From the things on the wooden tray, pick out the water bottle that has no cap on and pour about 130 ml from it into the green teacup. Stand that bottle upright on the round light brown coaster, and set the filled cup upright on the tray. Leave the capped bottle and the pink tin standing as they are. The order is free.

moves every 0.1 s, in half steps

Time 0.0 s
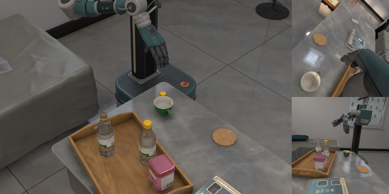C541 R514739581500600501566500425096t515488623i521606624m504606625r487607622l472604602e425708634

R500500502
R494504493499506494500
R483510479497512484500
R473516469495518478500
R466520466497522474500
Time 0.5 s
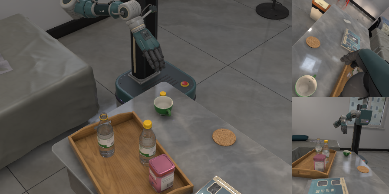C541 R511741577510600498560493420096t515488623i521606624m504606625r487607622l472604602e425713643

R464522465496524472500
R464524465494526471500
R462522465494526473500
R460522468494524473500
R461524469494524473500
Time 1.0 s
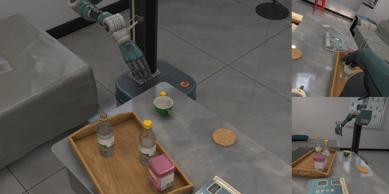C541 R500748566536592488533475409096t515488623i521606624m504606625r487607622l472604602e430721662

R461524469494524473500
R461524469494524473500
R461524469496524470500e518514527
R461524471496524470500e517512521
R459524472494524473500e516514517
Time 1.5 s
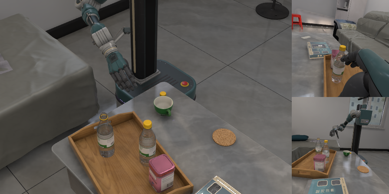C541 R489754558555579473504465406096t515488623i521606624m504606625r487607622l472604602e436726671

R459524472494526473500e517514511
R460524474496524472500e514514507
R460524474496524472500e515514503
R460524474494524473500
R460524476494524473500
